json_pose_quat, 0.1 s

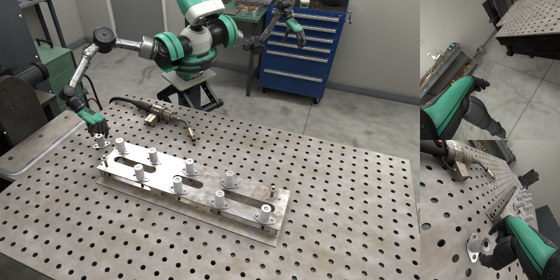R 165 -691 65, 11 -14 -98, 80 60 0, 32, tips 15 14 124, 15 79 126, 6 44 74, -10 40 66, -21 39 59. L 368 468 230, 0 0 -100, -100 0 0, 96, tips 15 12 123, 21 -106 124, 4 -106 125, -13 -107 122, -28 -104 102. Base. Camera 1273 -1040 916, -56 52 -64, 68 73 0
{"right": {"position": [0.165, -0.691, 0.065], "rotation": [0.082, 0.447, 0.890, -0.040], "gripper": 0.032, "thumb": [0.015, 0.014, 0.124], "index": [0.015, 0.079, 0.126], "middle": [0.006, 0.044, 0.074], "ring": [-0.010, 0.040, 0.066], "little": [-0.021, 0.039, 0.059]}, "left": {"position": [0.368, 0.468, 0.230], "rotation": [0.000, -0.707, 0.707, -0.002], "gripper": 0.096, "thumb": [0.015, 0.012, 0.123], "index": [0.021, -0.106, 0.124], "middle": [0.004, -0.106, 0.125], "ring": [-0.013, -0.107, 0.122], "little": [-0.028, -0.104, 0.102]}, "base": [0.000, 0.000, 0.000]}

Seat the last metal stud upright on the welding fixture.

{"right": {"position": [0.165, -0.691, 0.066], "rotation": [0.078, 0.449, 0.889, -0.038]}}
